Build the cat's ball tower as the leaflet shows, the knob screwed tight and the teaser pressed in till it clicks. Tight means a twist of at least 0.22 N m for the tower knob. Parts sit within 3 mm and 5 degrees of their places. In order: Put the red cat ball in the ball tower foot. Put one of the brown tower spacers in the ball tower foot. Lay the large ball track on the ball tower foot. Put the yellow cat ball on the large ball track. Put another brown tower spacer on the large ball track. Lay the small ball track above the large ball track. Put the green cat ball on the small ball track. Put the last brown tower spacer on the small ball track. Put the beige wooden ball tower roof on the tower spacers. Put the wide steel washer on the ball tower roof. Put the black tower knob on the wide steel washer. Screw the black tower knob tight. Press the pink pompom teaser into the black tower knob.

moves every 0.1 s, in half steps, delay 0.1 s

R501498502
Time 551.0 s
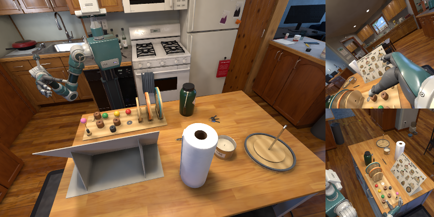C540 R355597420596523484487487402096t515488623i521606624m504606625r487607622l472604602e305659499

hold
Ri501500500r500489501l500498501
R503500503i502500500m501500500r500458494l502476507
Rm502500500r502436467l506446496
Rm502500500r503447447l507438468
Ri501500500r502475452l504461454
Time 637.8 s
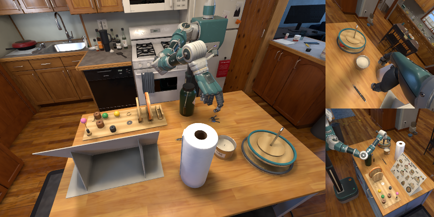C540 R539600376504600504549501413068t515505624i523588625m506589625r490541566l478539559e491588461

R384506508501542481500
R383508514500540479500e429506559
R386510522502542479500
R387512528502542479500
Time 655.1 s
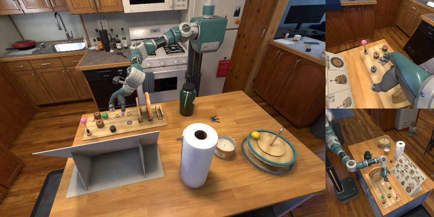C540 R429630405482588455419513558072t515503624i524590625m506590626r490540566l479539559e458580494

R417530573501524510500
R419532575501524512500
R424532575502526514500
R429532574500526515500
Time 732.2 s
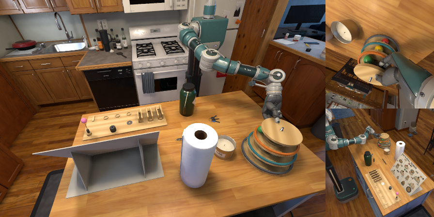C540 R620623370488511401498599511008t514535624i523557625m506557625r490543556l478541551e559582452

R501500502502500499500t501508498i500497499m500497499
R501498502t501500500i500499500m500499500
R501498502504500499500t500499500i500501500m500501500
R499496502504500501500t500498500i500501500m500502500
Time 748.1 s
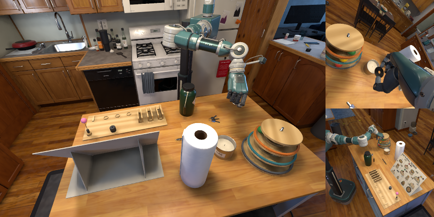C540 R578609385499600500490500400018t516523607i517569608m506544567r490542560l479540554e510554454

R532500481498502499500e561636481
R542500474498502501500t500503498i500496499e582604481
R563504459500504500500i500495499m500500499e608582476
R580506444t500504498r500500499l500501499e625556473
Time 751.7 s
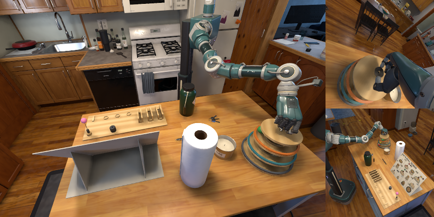C540 R619620358500600499487499401018t516523607i517569608m506544568r490542560l478540554e568589445

R499516504
R499512504
R499510504
hold
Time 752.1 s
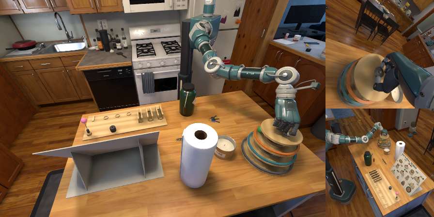C540 R619623358500600499487499401018t516523607i517569608m506544568r490542560l478540554e567591446

hold
hold
R499498504t500501499i500497499
Ri500499500
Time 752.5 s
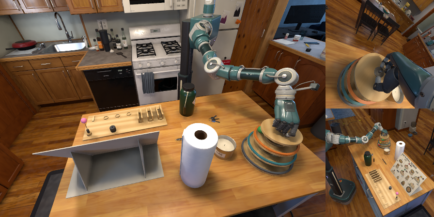C540 R619624358500600499487499401018t516523607i517569608m506544568r490542560l478540554e567591446

Rt500499500i500501500
Rt500498500i500502500
R499496504t500497500
R499492504t499495500i499506500m500500502r500500502l500500502
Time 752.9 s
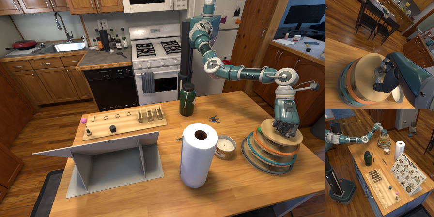C540 R619624358500600499487499401019t517522607i517569608m506544568r490542560l478540554e567591446

R497480505t499495500i499507499m500500504r500498503
R494466508m500500505r500499504
R485452513t500498500m500500504r500499503l500500502
R474444520i500501500m500500503
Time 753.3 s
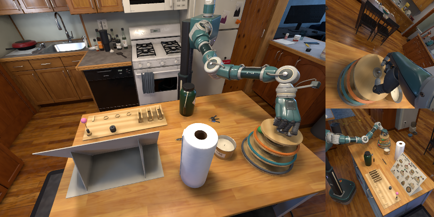C540 R619621358500600499487499401028t516517607i516576607m506544571r490540563l478540556e567590446

R461446530501496502500r500500502
R450454537502488501500l501500501e438494493
R441466541506480500500e420496497
R435476543509474502500e413494502
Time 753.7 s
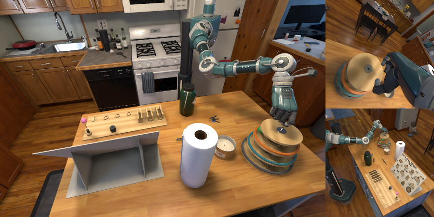C540 R612611363499600499490499401029t516516607i516577607m506544574r490540565l478540558e557589445

R436488547509468504500l500499501
R436492547511462503500
R436496547511460503500
R434496548511460503500
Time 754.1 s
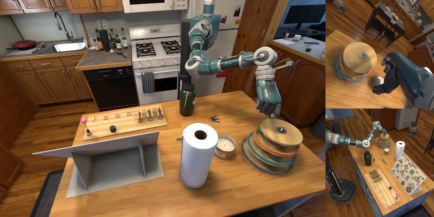C540 R599608371497600505511505401029t516516607i516577607m506544574r490540566l478539559e539588446

R436496547511460503500
R438496546513460503500
R445496542511464503500
R453496538509468502500e450474520
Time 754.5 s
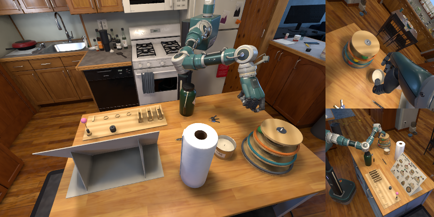C540 R584608381492599513540515410029t516516607i516577607m506544574r490540566l478539559e516578451

R458496535509472502500e474516518
R459500530509476502500e486538516
R467498524507482502500
R481498514
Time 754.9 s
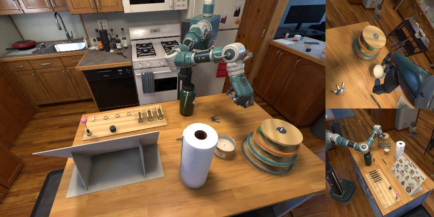C540 R576608387489598516555519419029t516516607i516577607m506544574r490540566l478539559e512581454

hold
R499498504500500500500
hold
hold
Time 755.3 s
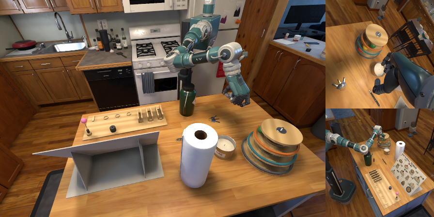C540 R574608388488598517558521421029t516516607i516577607m506544574r490540566l478539559e512583455

Rt500500501i500501502m500500501
Rt501496508i500507510m500501512
Rt502487515i502518517m499510532
Rt499478515i505525514m499539547
Rt497476508i507519506m500559538
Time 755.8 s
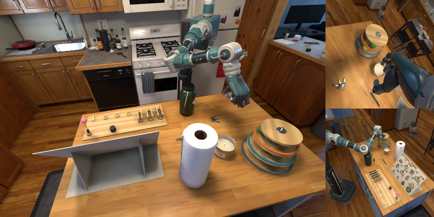C540 R574608388488598517558521421046t517508618i517591622m505547596r490540566l478539559e512583455

Rt500484502m501546519
Rt500494499i503502499m501527502
Rt500498500m501512500
hold
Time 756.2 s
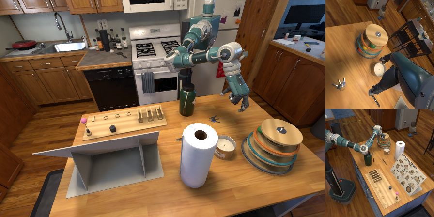C540 R574608388488598517558521421096t516489623i523601626m506599625r490540566l478539559e512583455

hold
hold
hold
B500498495
B499495485
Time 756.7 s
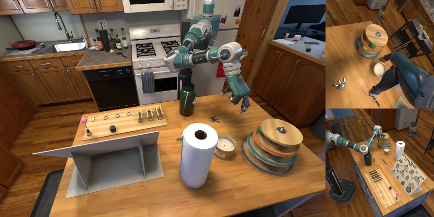C540 R574608388488598517558521421096t515488623i523601626m506607626r490540566l478539559e512583455

B498491472
B497486459
B496482447
B495479437
